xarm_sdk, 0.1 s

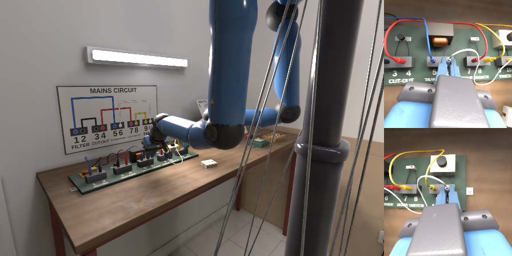R 479 -148 62, 66 0 -76, -1 -100 0, 9. L 518 68 62, 62 -23 -75, -34 -94 1, 10. Base. Camera -152 674 384, 57 -79 -22, -81 -59 1
right.set_servo_cartesian([479.1, -148.3, 61.6, -179.8, -40.9, -0.4])
right.set_gripper_position(85)
left.set_servo_cartesian([518.0, 68.4, 62.2, 179.6, -41.0, -19.9])
left.set_gripper_position(88)
base.move(0.0, 0.0, 0.0)

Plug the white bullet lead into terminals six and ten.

right.set_servo_cartesian([478.9, -147.5, 64.2, -179.7, -40.5, -0.4])
right.set_gripper_position(0)
left.set_servo_cartesian([517.4, 67.9, 63.9, 179.5, -40.7, -19.9])
left.set_gripper_position(0)
base.move(0.1, 0.0, 0.0)
